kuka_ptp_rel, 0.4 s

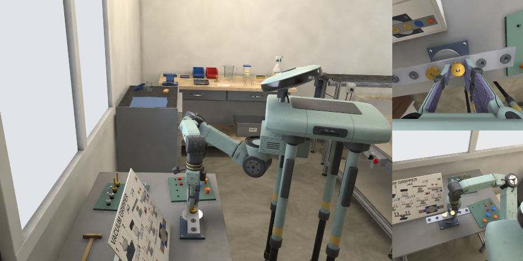R joints 17 110 -70 122 -63 95 107, 463 283 118, 0 0 -100, 5 -100 0, 28. Torso joints 615. Base. Camera 232 1404 860, 19 -91 -36, -98 -21 4

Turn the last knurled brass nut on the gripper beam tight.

PTP_REL {A1 0.38, A2 0.28, A3 -0.05, A4 0.14, A5 0.06, A6 -0.54, A7 2.72}
GRIP(0.2)
